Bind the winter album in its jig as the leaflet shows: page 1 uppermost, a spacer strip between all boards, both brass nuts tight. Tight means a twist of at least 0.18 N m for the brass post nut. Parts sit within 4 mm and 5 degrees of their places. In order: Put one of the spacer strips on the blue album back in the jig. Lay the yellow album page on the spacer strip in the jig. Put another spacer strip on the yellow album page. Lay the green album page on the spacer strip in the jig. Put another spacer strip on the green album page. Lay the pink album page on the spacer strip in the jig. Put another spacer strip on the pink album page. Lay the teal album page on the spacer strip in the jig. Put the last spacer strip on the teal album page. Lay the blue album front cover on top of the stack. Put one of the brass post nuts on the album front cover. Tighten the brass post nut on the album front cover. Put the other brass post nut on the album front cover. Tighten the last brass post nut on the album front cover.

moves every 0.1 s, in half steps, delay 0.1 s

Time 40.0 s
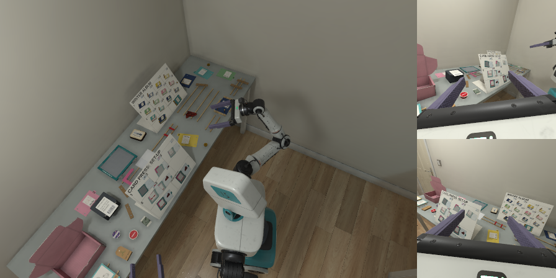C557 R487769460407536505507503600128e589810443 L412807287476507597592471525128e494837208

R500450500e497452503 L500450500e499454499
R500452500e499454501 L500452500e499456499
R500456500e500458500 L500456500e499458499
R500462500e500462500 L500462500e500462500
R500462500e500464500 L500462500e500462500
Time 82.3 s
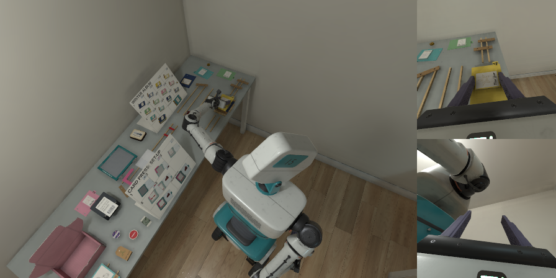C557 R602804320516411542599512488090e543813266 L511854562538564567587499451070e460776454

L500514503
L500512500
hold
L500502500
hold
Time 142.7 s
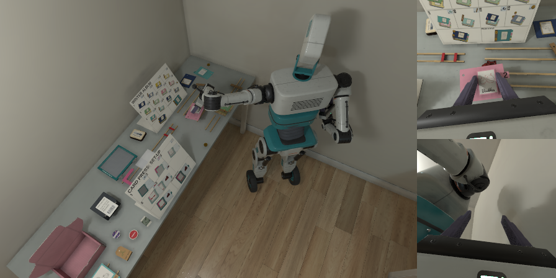C557 R671804531476411538568512572090e679813451 L458841533457589516535500594055e492738459

L596520558501508501500
L596518558501508501500
L594518557501508501500
L594518557501508501500
L596520558500508500500
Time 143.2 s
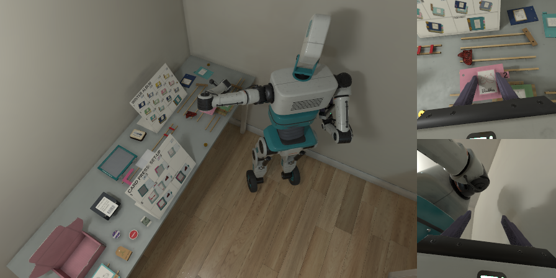C557 R671804531476411538568512572090e679813451 L483846549456588521542499591054e482753472

L594520560499508501500
L594518557500508503500
L593518555503508503500
L587518553501508501500e528594597
L576516546501506501500e534574589
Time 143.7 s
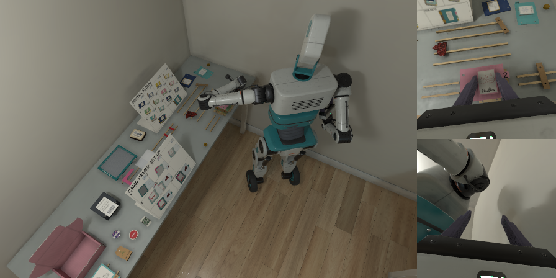C557 R671804531476411538568512572090e679813451 L509851564457587524549500587054e479783498

L554510532501504501500e526546561
L529506518
L513504506
hold
L500500500
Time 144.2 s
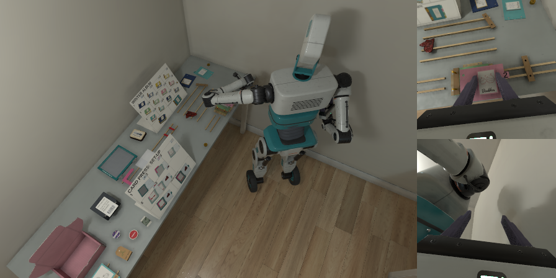C557 R671804531476411538568512572090e679813451 L519853570457586526550500586054e485795512

hold
hold
L490500494
L478502486
L460504475
L447506469499498499500
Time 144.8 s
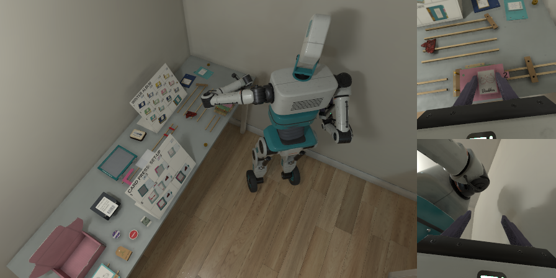C557 R671804531476411538568512572090e679813451 L516853568457586526551500586054e484793510

L459512474
L479518487500498500500
L493516496
L499512499
L501508499
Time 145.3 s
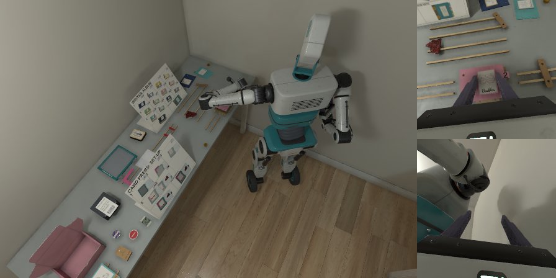C557 R671804531476411538568512572090e679813451 L508857564456587525549500587054e480786500

hold
hold
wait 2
L500508500
L500518500
L500522500
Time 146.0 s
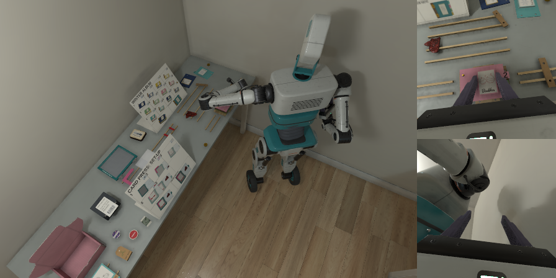C557 R671804531476411538568512572090e679813451 L509859564456586525549500587054e481787500

L501520501500500500514
hold
hold
L499500499
hold
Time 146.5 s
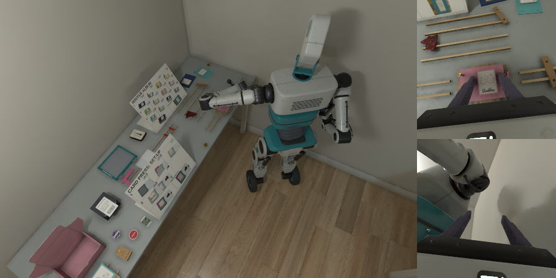C557 R671804531476411538568512572090e679813451 L509862564456586525549500587068e481789501

hold
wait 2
L500492500
L500478500
L502454504500504500500
L505436510500510500512
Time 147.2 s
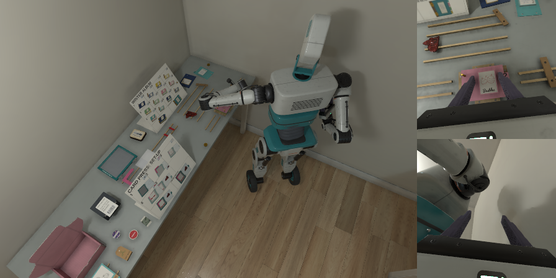C557 R671804531476411538568512572090e679813451 L509859564456586525550500587068e481788500

L513444528503526503500
L520466547505544507526
L526486558506556508500
L531496562507562507522
L533500562509562505500
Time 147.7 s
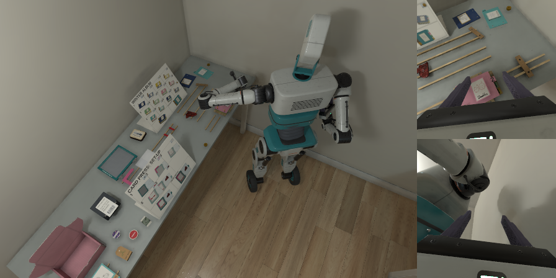C557 R671804531476411538568512572090e679813451 L514848575465584542577500563105e480783499

L535500560510562504505
L535500560511562502500
L538500560511564502500
L537502557511564502500
L539502556511562499500
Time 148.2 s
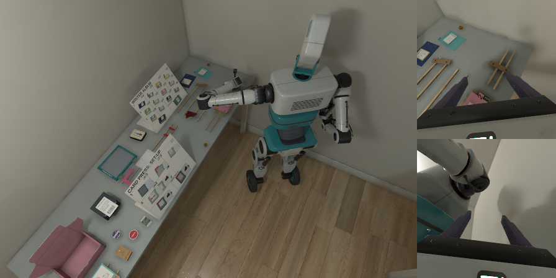C557 R671804531476411538568512572090e679813451 L524848593497577564600501503112e478779494

L537508554511562497500
L537514552510560495500
L531520543508550497500e502506528
L523524534508538497500e503508530
L513520522505524497500e504512520
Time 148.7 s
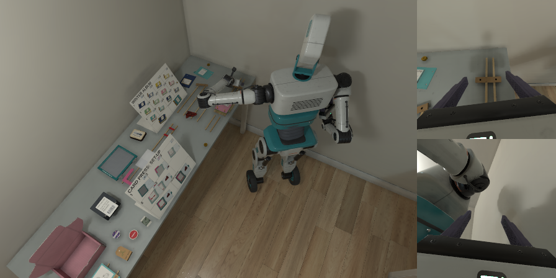C557 R671804531476411538568512572090e679813451 L532852605529572563591500458112e479780498

L505514510503512500500
L503506503
hold
hold
hold
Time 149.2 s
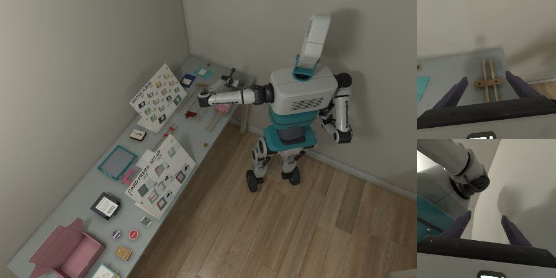C557 R671804531476411538568512572090e679813451 L534854607535571562587500451112e479782501

hold
L501510501
L502520504
L505538507
L506548508499500499500
L503540505
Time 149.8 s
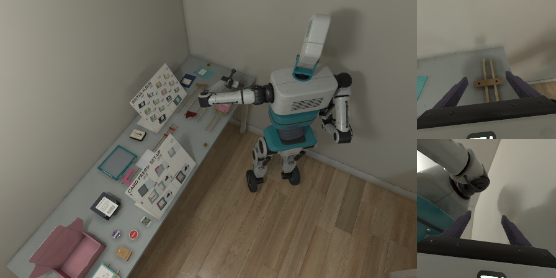C557 R671804531476411538568512572090e679813451 L535860608535571562587500451112e481786504

L502524504
L501512501
hold
hold
L499498501500500500460
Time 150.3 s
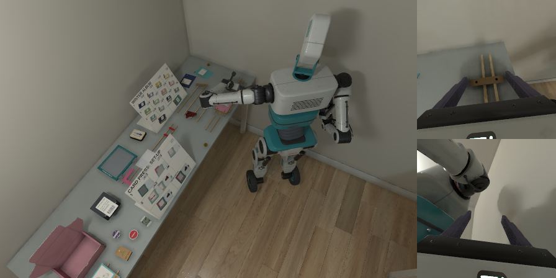C557 R671804531476411538568512572090e679813451 L535865609535571561587499451112e481788505

L499498501500500500460
L500500500500500500460
hold
L500500500500500500460
L500500500500500500490
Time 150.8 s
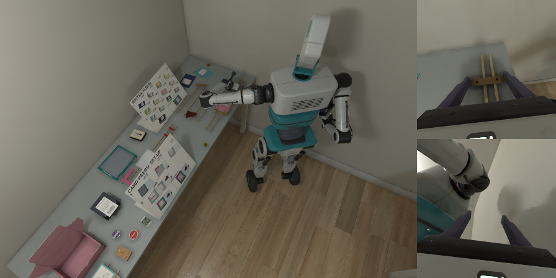C557 R671804531476411538568512572090e679813451 L535865609535571561587499451099e481788505

L500500500500500500490
L500500500500500500490
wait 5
L500492500
L499480499
L499456499
L498436496
L487432475
L477440453
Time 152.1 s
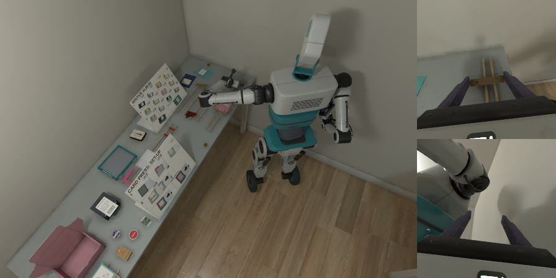C557 R671804531476411538568512572090e679813451 L534854608535571561587500451099e479781500

L463466430
L455488415
L452500407
L452502407
L451502408
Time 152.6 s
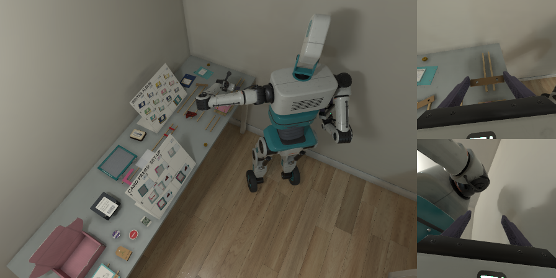C557 R671804531476411538568512572090e679813451 L523848586535571562587500451099e479763479

L451504408e522452424
L451504408e529474416
L452506409e533488417
L457516419e531500429
L466524433
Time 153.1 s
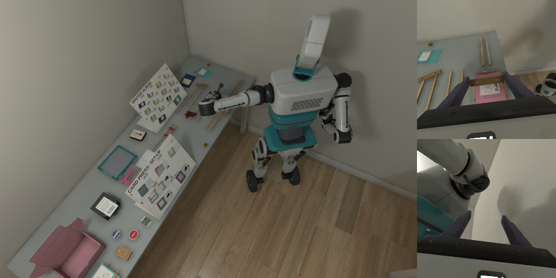C557 R671804531476411538568512572090e679813451 L511849563535571562587499451099e485756462

L479522457
L490516478
L497510492
L497504497
hold
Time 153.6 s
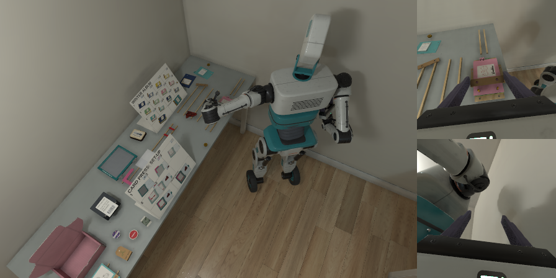C557 R671804531476411538568512572090e679813451 L506854553535571561587499451099e489758454

hold
hold
L500500500497500503500
L498500496492500503500
L494502489481500507500
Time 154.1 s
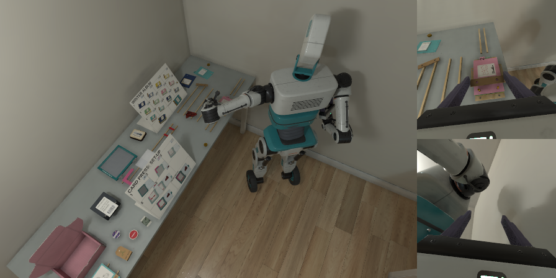C557 R671804531476411538568512572090e679813451 L505854553534572560587500451099e489757454

L491504486472502510500
L492506488468502512500
L492508488471500512500
L494512492482500508500
L497516497
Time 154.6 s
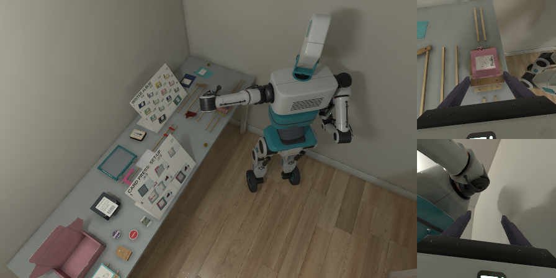C557 R671804531476411538568512572090e679813451 L503855549527587540587496451099e486747465

L499514499
L500512500
hold
hold
hold
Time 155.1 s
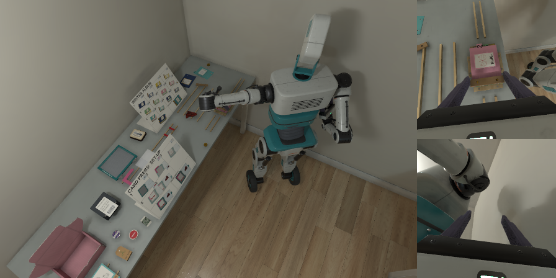C557 R671804531476411538568512572090e679813451 L503858549527588539587495450099e485748467

hold
L500508500
L500518500
L499520499
L500516500500500500514
hold
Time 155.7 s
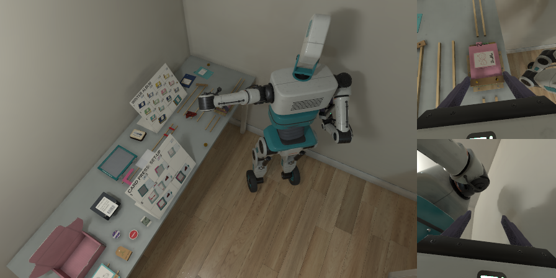C557 R671804531476411538568512572090e679813451 L503861549527588539587495451099e484750468

hold
hold
L500502500
hold
hold
